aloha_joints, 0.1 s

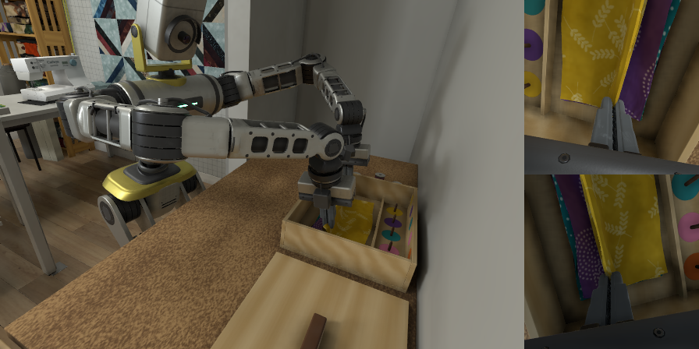R joints 97 7 -102 67 -78 68 -42, 532 46 863, 11 23 -97, 97 17 15, 2. L joints 114 45 -123 97 98 -69 -33, 497 241 864, 14 2 -99, -97 -17 -15, 2. Torso joints 312. Base. Camera 714 -485 1241, -52 73 -44, 80 60 5
[1.994, 0.780, -2.143, 1.694, 1.717, -1.199, -0.569, 0.02, 1.692, 0.116, -1.777, 1.173, -1.357, 1.188, -0.734, 0.02, 0.312, 0.000, 0.000, 0.000]

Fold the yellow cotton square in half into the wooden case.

[1.982, 0.792, -2.151, 1.732, 1.705, -1.194, -0.542, 0.01, 1.680, 0.136, -1.786, 1.224, -1.363, 1.177, -0.703, 0.01, 0.312, 0.000, 0.000, 0.000]
